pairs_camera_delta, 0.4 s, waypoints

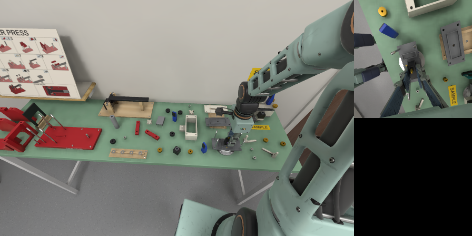R 243 99 680, 4 64 77, 6 -77 64, 19. Base. Camera 653, 0 -64 -77

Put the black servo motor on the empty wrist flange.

position x=+2 y=+2 z=+2 rotation rx=+0.0 ry=+0.1 rz=-0.1 grip=-10 | base forward=+0 left=+0 turn_left=+0.0
